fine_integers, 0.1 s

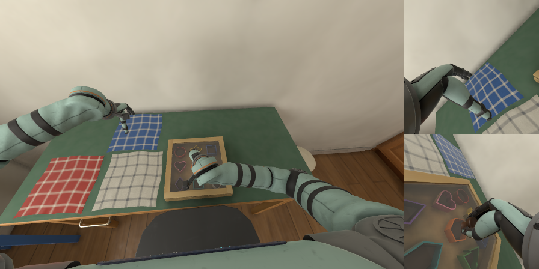R 363 -7 865, 12 -8 -99, 94 33 9, 11, tips 13 25 104, 17 50 105, 2 48 105. L 501 252 998, 0 0 -100, -100 0 0, 81, tips 13 10 103, 18 -89 104, 3 -90 105. Base. Head -5 50. Camera 104 -6 1422, 59 -6 -81, -9 -100 1
36294,-700,86508,17369,24402,26,1088,1260,2542,10407,1691,4960,10503,247,4821,10465,50098,25216,99757,22187,-22165,-9,8060,1267,1038,10329,1783,-8904,10426,343,-8953,10525,0,0,0,-877,8716

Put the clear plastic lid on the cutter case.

36302,-762,86554,17302,24540,-53,0,1424,4517,9719,1688,3529,9967,346,4096,10072,50084,25207,99766,22190,-22170,-15,8060,1267,1038,10329,1783,-8904,10426,343,-8953,10525,16,-6,-1,-883,8711
